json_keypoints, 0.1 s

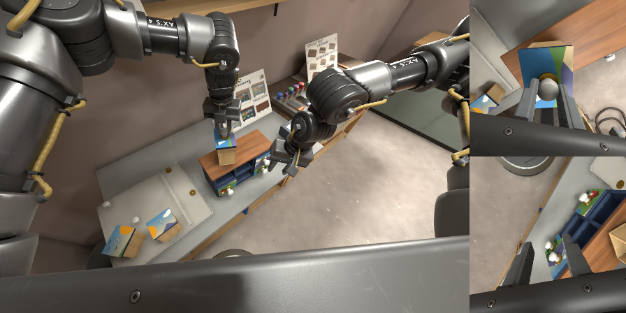R 398 -174 329, 6 16 -99, 21 96 17, 40. L 539 -2 382, 0 0 -100, -22 -98 0, 26. Base. Camera 124 -8 795, 59 -4 -81, -8 -100 0
{"right": {"points": [390.9, -193.2, 447.6, 391.9, -202.9, 324.3, 404.8, -144.9, 334.5]}, "left": {"points": [538.9, -2.2, 502.1, 533.6, -24.5, 382.0, 543.8, 20.6, 382.1]}, "base": [0.0, 0.0, 0.000]}

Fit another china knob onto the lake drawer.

{"right": {"points": [377.6, -166.0, 442.5, 384.8, -191.3, 321.6, 373.9, -132.0, 323.6]}, "left": {"points": [538.0, -0.6, 493.1, 536.2, -10.5, 373.1, 540.1, 9.1, 373.1]}}
